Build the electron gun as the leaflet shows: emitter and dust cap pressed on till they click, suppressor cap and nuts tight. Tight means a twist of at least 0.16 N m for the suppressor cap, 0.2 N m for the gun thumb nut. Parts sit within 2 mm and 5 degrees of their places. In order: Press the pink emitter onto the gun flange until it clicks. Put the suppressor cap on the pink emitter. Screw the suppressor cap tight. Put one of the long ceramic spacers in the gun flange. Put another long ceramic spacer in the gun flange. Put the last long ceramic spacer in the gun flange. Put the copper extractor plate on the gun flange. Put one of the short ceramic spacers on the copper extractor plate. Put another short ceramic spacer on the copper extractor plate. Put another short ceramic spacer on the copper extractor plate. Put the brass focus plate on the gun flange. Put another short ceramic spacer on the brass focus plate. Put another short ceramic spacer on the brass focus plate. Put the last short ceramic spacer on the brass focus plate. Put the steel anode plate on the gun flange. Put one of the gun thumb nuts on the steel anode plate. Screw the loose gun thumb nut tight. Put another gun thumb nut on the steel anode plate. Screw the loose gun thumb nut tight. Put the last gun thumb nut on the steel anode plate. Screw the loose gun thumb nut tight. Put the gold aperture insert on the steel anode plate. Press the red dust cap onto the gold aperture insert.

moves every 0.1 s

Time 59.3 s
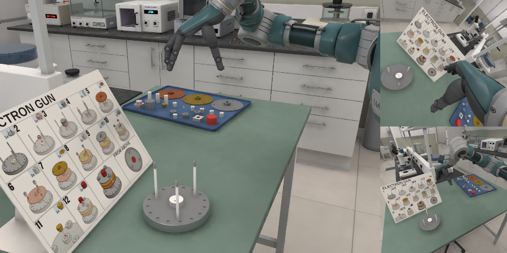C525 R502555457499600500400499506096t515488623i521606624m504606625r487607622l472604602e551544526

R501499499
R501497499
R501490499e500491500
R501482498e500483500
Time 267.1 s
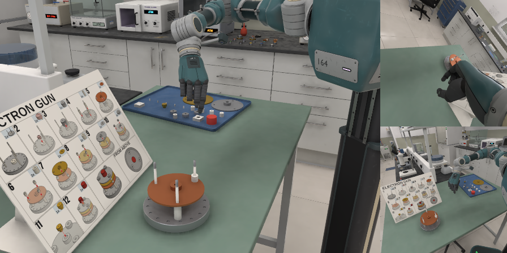C525 R506592490499600499518500402012t515528624i515566626m506543574r490540566l479539559e536536585

R505500555501495499500
R505501554501495499500e541489517
R504501554501494500500
R504500554501494500500
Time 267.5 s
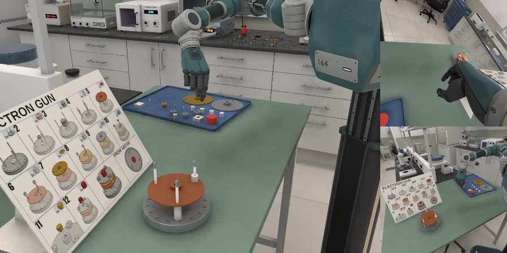C525 R507592514500600499526499403012t515528624i515566626m506543574r490540566l479539559e554530593

R505500554501494500500
R505500554501494500500
R504500555501494499500
R504502555501493499500e518497502
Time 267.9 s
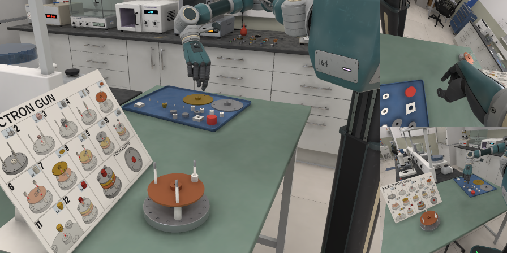C525 R509592538500600499535499406012t515528624i515566626m506543574r490540566l479539559e568526596

R504504554501492500500e516501502
R504509553501492500500
R504515551502493500500
R503526545502496499500
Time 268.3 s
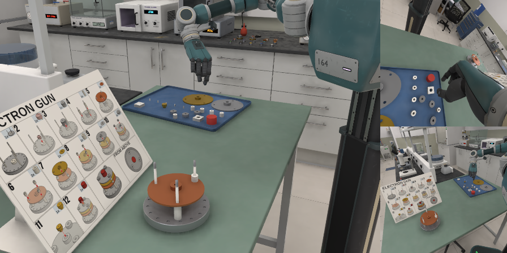C525 R511596562499600499545499411012t515528624i515566626m506543574r490540566l479539559e573526596

R503536536
R502544522
R501546509
R500538502
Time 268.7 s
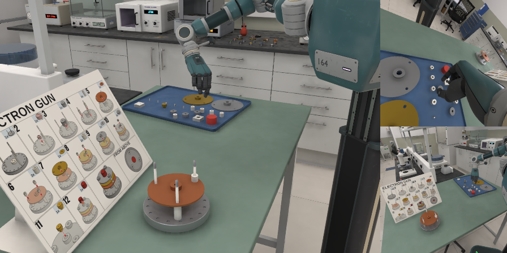C525 R512614573501600499546499411012t515528624i515566626m506543574r490540566l479539559e568528596

R500525499
R501512498
R501503499
hold
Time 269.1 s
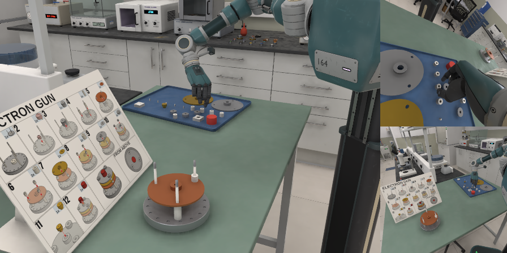C525 R512621573501600500546500411012t515528624i515566626m506543574r490540566l479539559e565529595

hold
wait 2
R499499498
hold
hold
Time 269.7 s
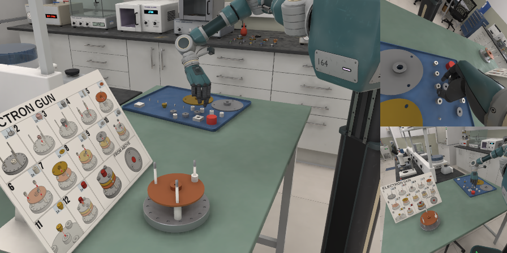C525 R512621572500600500546500411012t515528624i515566626m506543574r490540566l479539559e565529595

hold
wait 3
R501505499
R501511499
R501513499
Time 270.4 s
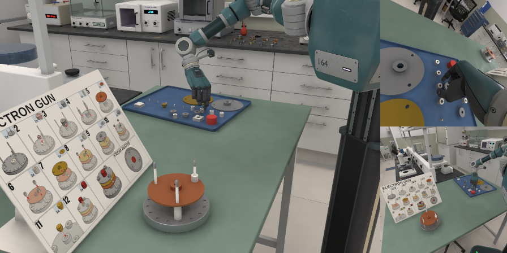C525 R512624572500600500546500411012t515528624i515566626m506543574r490540566l479539559e563529595

R500511499
R501506499
hold
hold
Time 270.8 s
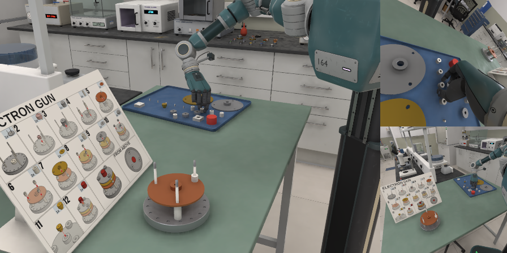C525 R512626572500600500546500411012t515528624i515566626m506543574r490540566l479539559e562530595

hold
R500500499t500502500i500496500
Rt500505500i500494500
Ri501494500
Rt500504500i501494500
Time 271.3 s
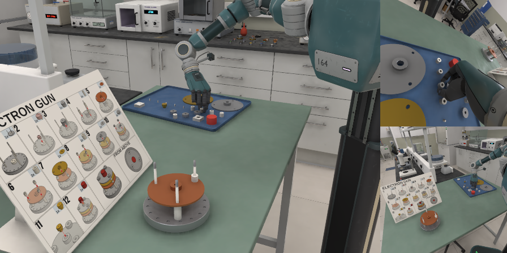C525 R512627572500600500546500411006t515532624i515561626m506543574r490540566l479539559e562530595

Rt500504500i501494500
Rt500502499i500496498
Rt501507498i501492497m500500498r500500498l500500499
Rt501511496i502489495m500500497r500500497l500500497
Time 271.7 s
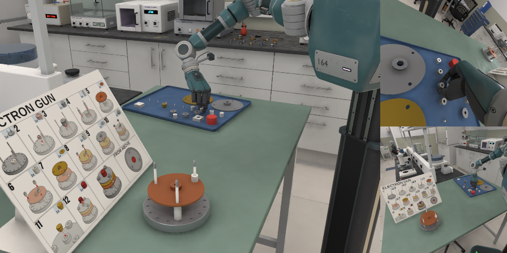C525 R512627572500600500546500411004t515532624i516559625m506544574r490540566l479539559e562530595

Rl501500497
Rt501511497m500500497r500500497
R501499499i502489497m500500497r500500497l501501497
Rm500500497
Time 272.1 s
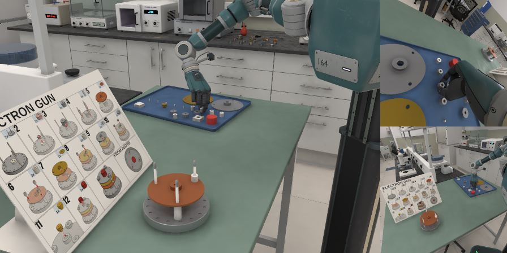C525 R512627572500600500546500411003t515533624i516558625m507544570r490540562l479539556e562530595

Rm500500497r500500497
R501498499m500500497r500500497l500500498
R501491499
R501481499i501489496m500500497r500501497l500500498
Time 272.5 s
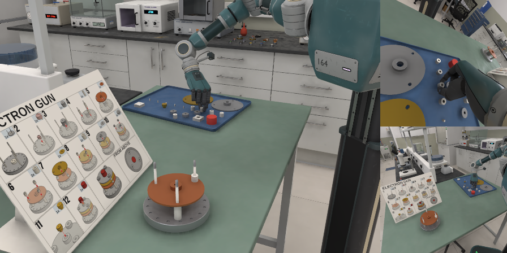C525 R512625572500600500546500411003t515533624i517558626m507544567r490540559l479540553e563530595

R501468499
R501459498
R500453494m500501498r499501499l500501499
R498451487e513497501
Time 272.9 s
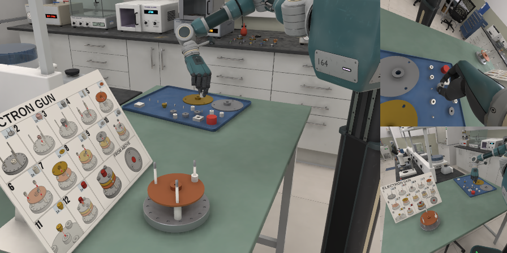C525 R512608571500600500546500411003t515533624i516558626m507544564r490541557l479540552e570526596

R495458474e507502501
R492467462500502500500r500502499l500501499e497503500
R489479454499506500500
R489488449499510500500
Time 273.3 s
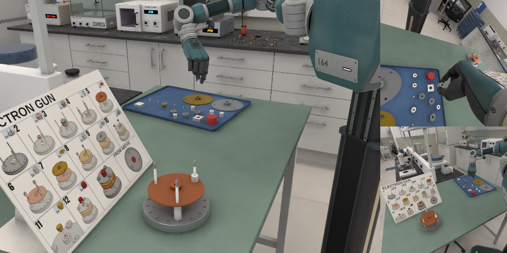C525 R508594557500600500542500409004t515533624i516558626m507545563r490543556l478542551e571527596

R489495448500510500500
R489498447500509500500
R489500447499508500500
R489500447499507500500
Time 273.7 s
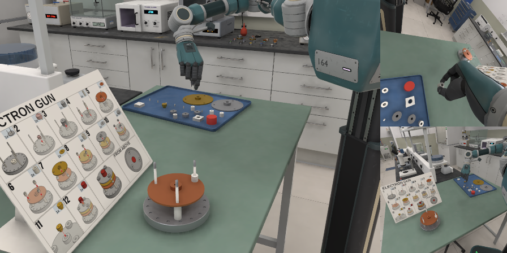C525 R503592534500600501529501404004t515533624i516558626m507545563r490543556l478542550e562528595

R489500447499507500500
R489500447499507501500
R490500448499507501500
R490499448499508501500
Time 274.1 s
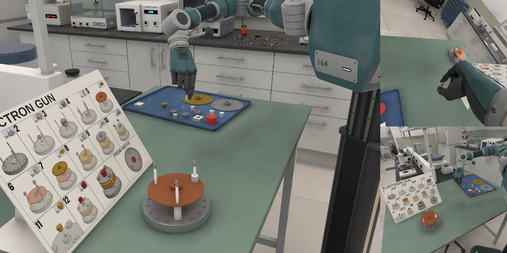C525 R498592512500600500519500402004t515533624i516558626m507545563r490543556l478542550e547532591

R490499447500508500500
R490500447500507500500
R490500448499507501500
R490499448499507501500
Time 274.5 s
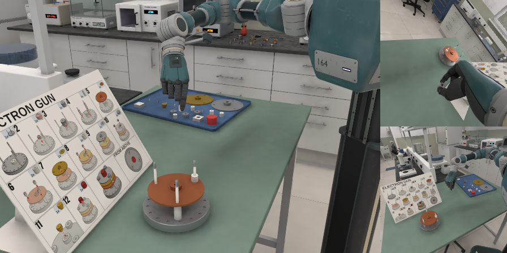C525 R493593489501600501508500400004t515533624i516558626m507545563r490543556l478542550e530538582

R490499448499507501500e464507471
R490499448500507500500e465506468
R490499449500507500500e467506465
R491500449499508500500
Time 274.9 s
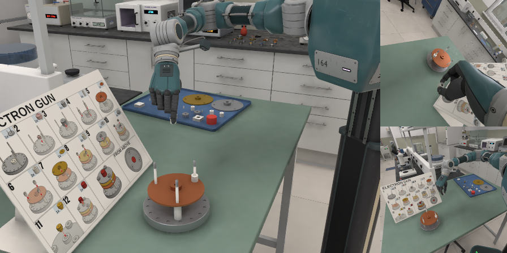C525 R487592466501600501498501400004t515533624i516558626m507545563r490543556l478542550e514541567

R491500448499508501500
R491500448500507501500
R490500449500507501500
R490500450500507501500
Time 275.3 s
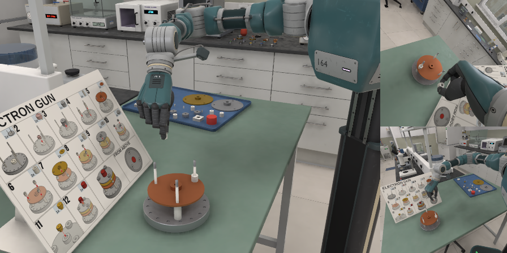C525 R482592443501600500486500401004t515533624i516558626m507545563r490543556l478542550e502544548

R492502456500507501500
R494504465500506501500t502511496m500500499
R496508479
R499511491e498503491
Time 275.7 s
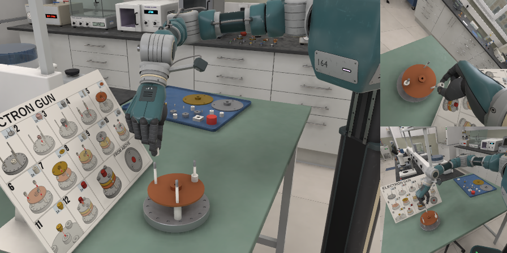C525 R479595428500600501479501402003t516533624i516558626m507545563r490543556l478542550e497545533

R501507498
R501502499
hold
hold
hold
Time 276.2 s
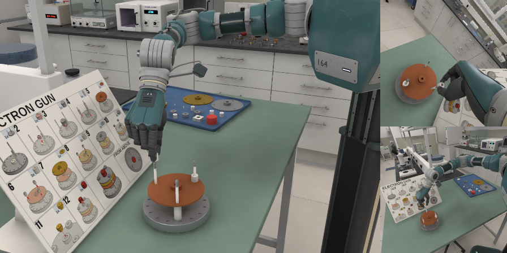C525 R479597427500600500478500402003t516533624i516558626m507545562r490543556l478542550e496546532

hold
R502499501
hold
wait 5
R502501499
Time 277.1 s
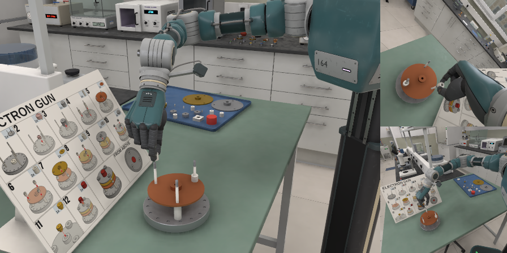C525 R479597428500600500478500402003t516533624i516558626m507545562r490543556l478542550e496546533

R501502498
R500503498t500511497
R500504498
R501505499
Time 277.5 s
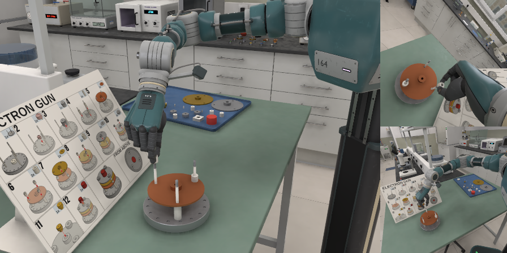C525 R478598427500600500479500402003t516533624i516558626m507545562r490543556l478542550e496546532

R502505500
R502505500
R501505500
R501503499
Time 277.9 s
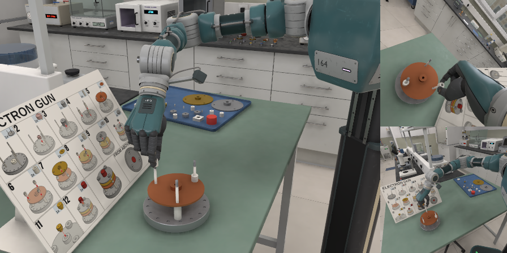C525 R478600427500600500479500402003t516533624i516558625m507545562r490543556l478542550e497547532

hold
R502500500
hold
hold
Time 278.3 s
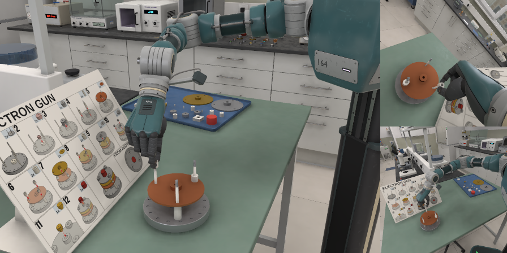C525 R478601427500600500478500402004t516533624i516558625m507545562r490543556l478542550e497548532

R501508499
R501518499
R502522500
R502521500
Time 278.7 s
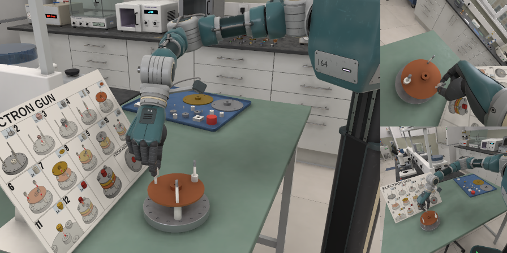C525 R478607427500600500479500402004t516533624i516558625m507545562r490543556l478542550e497551532

R501516500
R501510499
R502504499
R502502499500500500500
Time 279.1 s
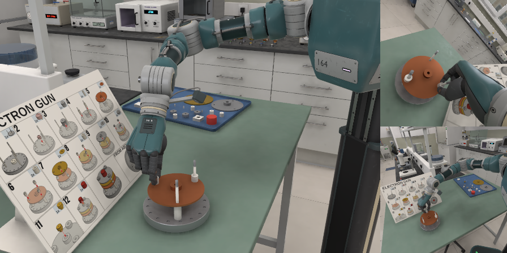C525 R478612427500600500478500402004t516533624i516558625m507545562r490543556l478542550e497553531

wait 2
R502500500t500508498i501492498
Rt500503499i500497499
R502500499t500499500i500501500
Rt500499500
Rt500498500i500502500
Rt500498500i500502500
Rt500495500i499507500m500500502r500499501l500499501
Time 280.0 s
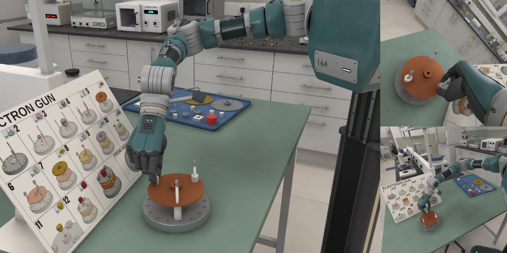C525 R478612427500600500478500402008t516530624i516560626m507545562r490543556l478542550e497553531

Rm500497505r500499502l501497503
Rt499498500m500500508r500498506l500499504
R502496500t500501500i500501500m500499507r500499504l501499503
R502484500m500500507l500500502
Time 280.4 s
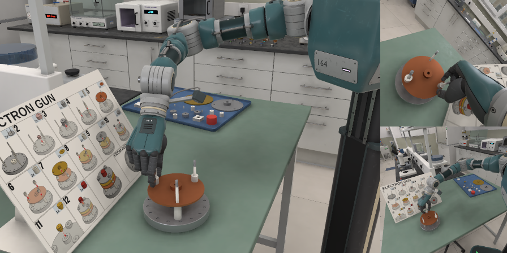C525 R478611427500600500478500402013t515527624i515566626m507544569r490541560l478540554e497553531

R502470500t500501500m499500507r500500502l500500502e497484501
R502458502l500500502
R504457510500499500500m500501501r500500502
R509470527500496500500r500500502l501500502
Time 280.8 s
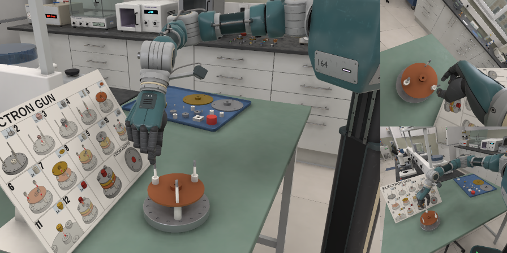C525 R479596429500600500479500402012t515528624i515566626m506543575r490541562l478540556e497545534

R513486542500494500500r500500502
R515495549500493500500r500500502l500500502
R516499550501492500500l500500502
R516500549501492500500r500499501
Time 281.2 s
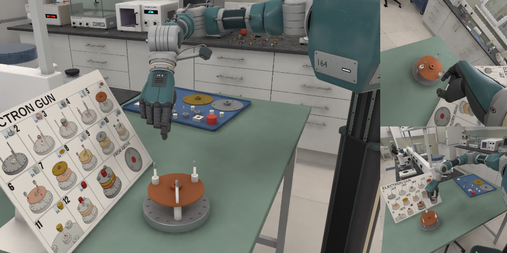C525 R485592449499600500489500401012t515528624i515566626m507544574r490541565l478540558e505543553

R516500549500493500500m500500501r500499501e528491543
R516500549500493499500l501499501
R516500550501493499500
R516501550501493500500
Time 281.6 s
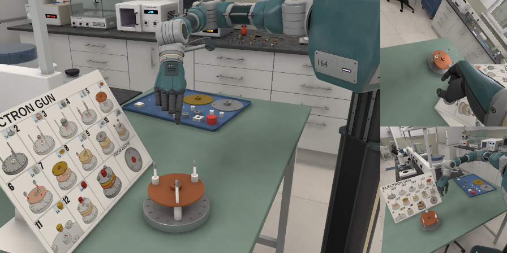C525 R492592471500600500500500400012t515528624i515566626m507544575r490540566l479539560e518540572

R516500550500492500500
R516500550501492500500
R516500550501493500500
R516500550501493499500
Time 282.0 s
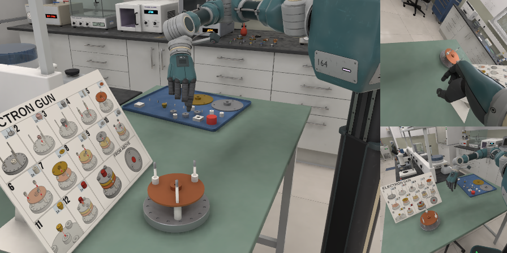C525 R499592493499600500511500401012t515528624i515566626m507544575r490540566l479539560e536536586

R516500550501493499500
R516500549501493500500
R516500550501492500500
R515500550500492500500
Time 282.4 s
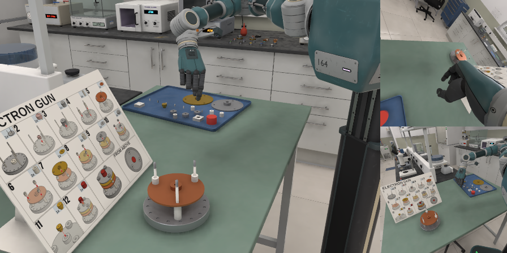C525 R505592515500600500522500402012t515528624i515566626m507544575r490540566l479539560e555530593

R515500550500493500500
R516500550501493499500e535494506
R516501550501492499500e531496504
R515503549501491500500e525498502
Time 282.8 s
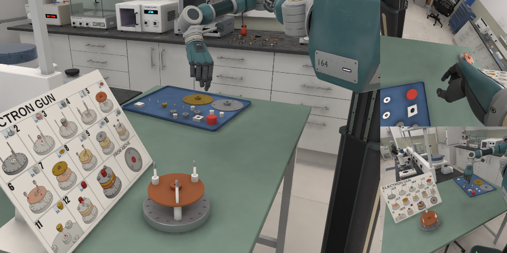C525 R512592537500600499533499406012t515528624i515566626m507544575r490540566l479539560e571526596

R515506549501490500500
R514511548501491499500
R513519545502493499500
R511530539502496500500
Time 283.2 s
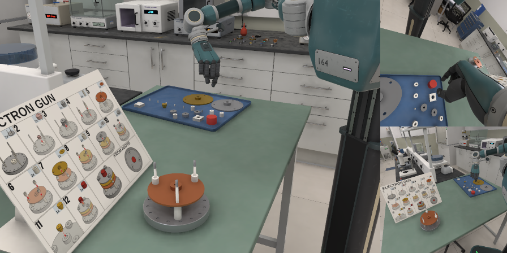C525 R519597558500600499545499411012t515528624i515566626m507544575r490540566l479539560e579525596

R509538529
R505543515
R502542505
R500533501
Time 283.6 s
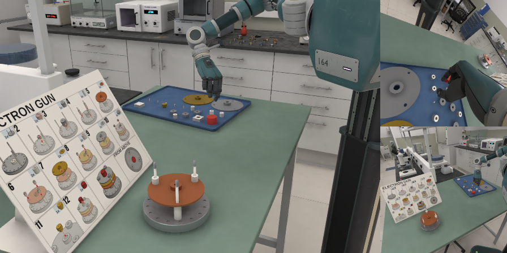C525 R521615567500600500546500411012t515528624i515566626m507544575r490540566l479539560e576527596

R500521499
R501509499
hold
hold
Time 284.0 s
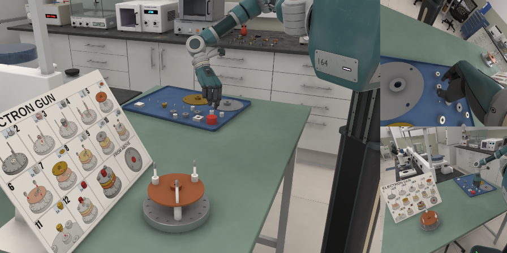C525 R521621567500600500546500411012t515528624i515566626m507544575r490540566l479539560e573528596

R500499498
hold
hold
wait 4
R500500499
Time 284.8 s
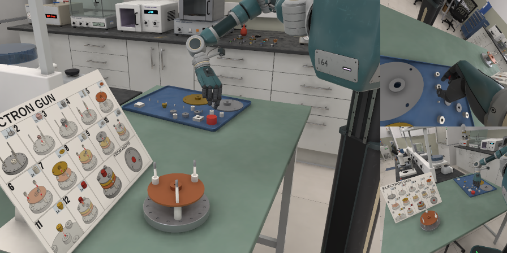C525 R521621567500600500546500411012t515528624i515566626m507544575r490540566l479539560e573528596

R499500499
hold
hold
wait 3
R500505498
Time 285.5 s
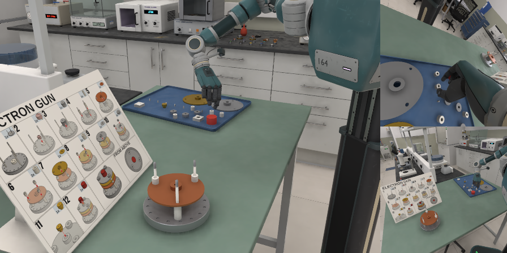C525 R521621567500600500546500411012t515528624i515566626m507544575r490540566l479539560e573528596

R500511498
R500513498
R500511499
R500506499
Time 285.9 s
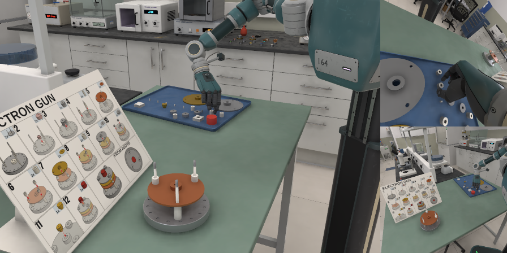C525 R521626566500600500546500411012t515528624i515566626m507544575r490540566l479539560e570529596

hold
hold
hold
Rt500504500i500494500
hold
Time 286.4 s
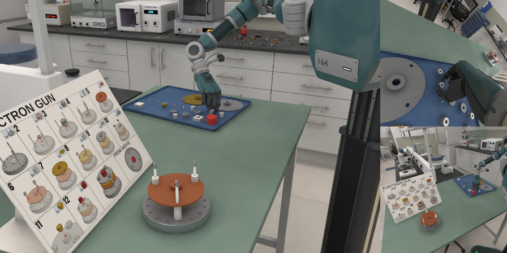C525 R520626566500600500546500411009t515529624i515563626m507544575r490540566l479539560e570529596

Ri500494500
Rt500504500i501494500
Ri501494500
Rt500501500i501497499
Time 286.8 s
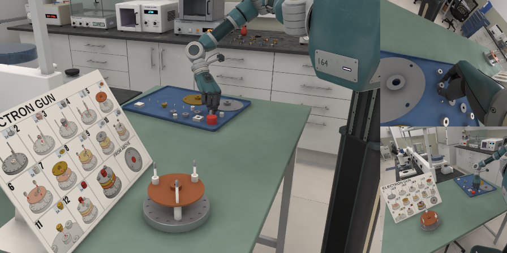C525 R520626566500600500546500411005t515532625i516559627m507544575r490540566l479539560e570529596

Rt500505498i501494497m500500499r500500499l500501499
Rt501509497i502490496m500500497r500500497l500500497
Rt501512496i501489496l501500497
Rm500500497r500500497l501500497
